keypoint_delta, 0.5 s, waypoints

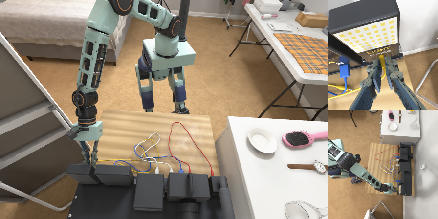R -268 671 218, -1 80 -60, -100 0 2, 10. Camera 735, 4 79 61, 100 -6 0

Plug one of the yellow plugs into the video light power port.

R500501502488497497509496497
